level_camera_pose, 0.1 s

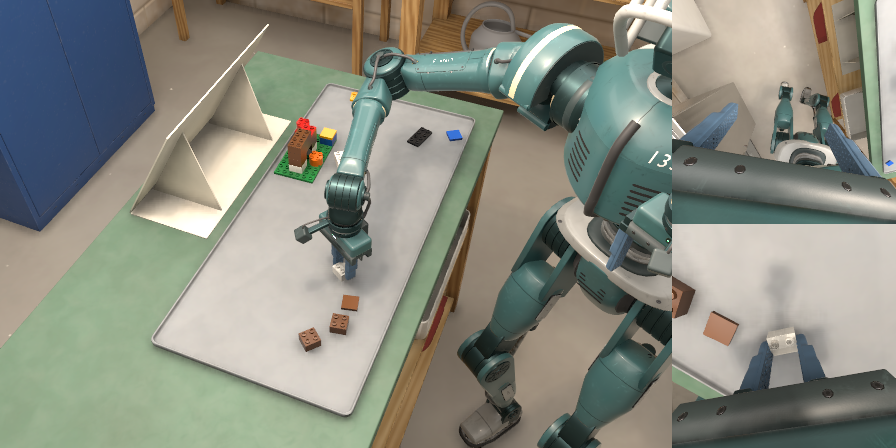R 14 1064 853, -1 100 0, -58 0 82, 30. L 394 685 509, 0 100 0, -56 0 83, 110. Base. Camera 1089, 0 74 67, 100 0 0
R503766463499600500442500582030 L598671377500600500444500583110 B500500500

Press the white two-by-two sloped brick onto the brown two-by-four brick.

R502762467499600500440500580000
